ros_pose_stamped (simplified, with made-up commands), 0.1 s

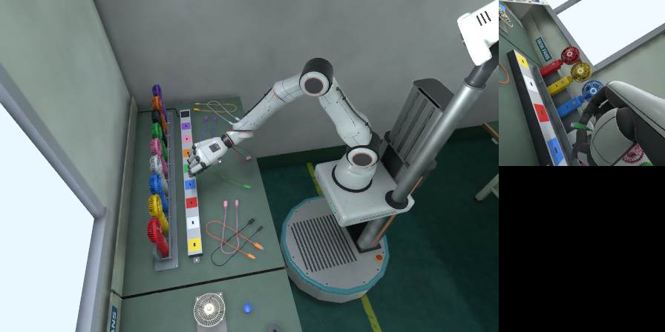R 725 -181 112, 65 -4 -76, 65 54 53, 0, tips 24 53 154, 27 80 157, 9 64 90, -15 61 80, -31 59 72. Base. Camera 675 661 1137, -15 -62 -77, -97 24 -1
pose: {position: {x: 0.7246, y: -0.1814, z: 0.1116}, orientation: {x: 0.455, y: 0.821, z: 0.151, w: 0.312}}
gripper: {position: 0.0000}
thumb: {thumb_x: 0.0237, thumb_y: 0.0529, thumb_z: 0.1538}
index: {index_x: 0.0269, index_y: 0.0801, index_z: 0.1566}
middle: {middle_x: 0.0092, middle_y: 0.0638, middle_z: 0.0895}
ring: {ring_x: -0.0146, ring_y: 0.0613, ring_z: 0.0795}
little: {little_x: -0.0311, little_y: 0.0594, little_z: 0.0724}
base: {forward: 0.0000, left: 0.0000, turn_left: 0.000}

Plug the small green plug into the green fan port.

pose: {position: {x: 0.7283, y: -0.1948, z: 0.1154}, orientation: {x: 0.522, y: 0.773, z: 0.152, w: 0.326}}
gripper: {position: 0.0004}
thumb: {thumb_x: 0.0261, thumb_y: 0.0665, thumb_z: 0.1478}
index: {index_x: 0.0285, index_y: 0.0668, index_z: 0.1495}
middle: {middle_x: 0.0092, middle_y: 0.0639, middle_z: 0.0894}
ring: {ring_x: -0.0151, ring_y: 0.0617, ring_z: 0.0793}
little: {little_x: -0.0310, little_y: 0.0586, little_z: 0.0727}
base: {forward: 0.0001, left: 0.0000, turn_left: 0.000}
